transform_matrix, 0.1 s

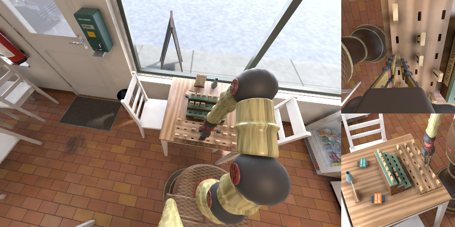R 418 24 808, -1 0 -100, 100 0 -1, 11. Base. Camera 43 204 1757, 50 9 -86, 18 -98 0
matrix: -0.002 1.000 -0.012 0.418 1.000 0.002 -0.003 0.024 -0.003 -0.012 -1.000 0.808; gripper: 0.011
base: 0.000 0.000 0.000

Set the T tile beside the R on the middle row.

matrix: -0.002 1.000 -0.012 0.419 1.000 0.002 -0.003 0.024 -0.003 -0.012 -1.000 0.813; gripper: 0.000
